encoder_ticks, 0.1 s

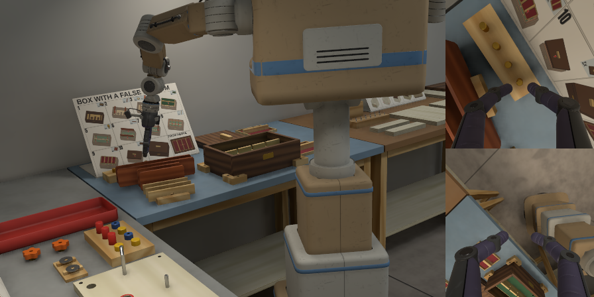R joints 116 34 -115 133 -69 8 15, 292 -236 1073, 0 0 -100, -99 16 0, 34, tips 0 -25 146, 0 25 147. L joints 83 50 -124 60 -56 3 -74, 393 568 895, 0 21 -98, 100 1 0, 22, tips 0 20 146, 0 -19 147. Torso joints 634. Base. Camera -1376 326 1381, 96 -2 -27, -4 -100 -7
3365,2440,738,3563,1265,2143,2218,34,0,-25,146,0,25,147,2991,2616,637,2728,1413,2081,1208,22,0,20,146,0,-19,147,634,0,0,2048

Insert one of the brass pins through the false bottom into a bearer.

3365,2440,738,3563,1265,2143,2218,34,0,-26,147,0,26,147,2982,2613,637,2721,1419,2082,1207,22,0,20,146,0,-19,147,634,0,0,2048
